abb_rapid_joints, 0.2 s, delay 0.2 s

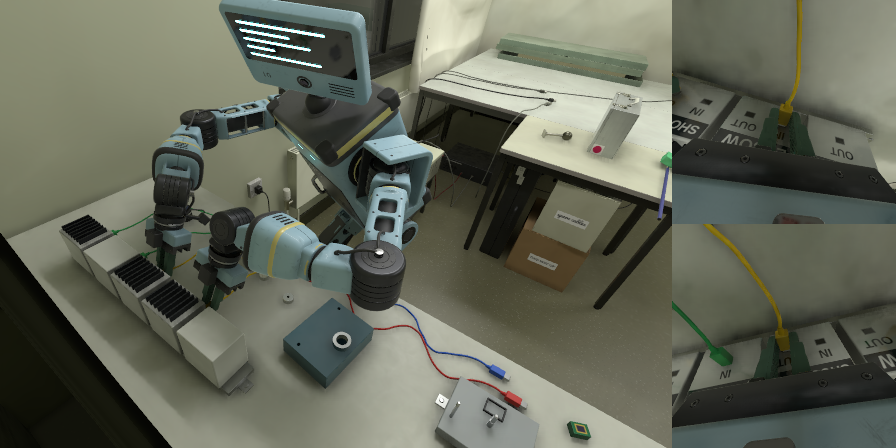R joints 122 -1 -92 68 -104 73 -131, 612 94 60, 32 17 -93, -39 92 3, 16. L joints 124 53 -93 116 -111 80 -92, 545 249 64, 37 3 -93, -37 92 -12, 16. Torso joints 333. Base. Camera 614 817 729, -45 -64 -62, -85 52 7
T_ROB_R: MoveAbsJ [121.7,-0.8,-91.6,68.3,-104.1,72.6,-131.3], vmax, fine, tool0;
T_ROB_R: g_MoveTo 15.9;
T_ROB_L: MoveAbsJ [123.5,53.3,-93.3,115.7,-110.7,79.5,-91.9], vmax, fine, tool0;
T_ROB_L: g_MoveTo 16.1;
Set_torso [333.0];
Set_base [0.0,0.0,0.0];

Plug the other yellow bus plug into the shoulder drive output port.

T_ROB_R: MoveAbsJ [121.1,-1.9,-92.1,65.7,-106.5,69.5,-132.0], vmax, fine, tool0;
T_ROB_R: g_MoveTo 0.0;
T_ROB_L: MoveAbsJ [122.8,53.1,-93.7,113.8,-113.9,77.8,-93.1], vmax, fine, tool0;
T_ROB_L: g_MoveTo 0.1;
Set_base [-0.1,-0.1,0.0];
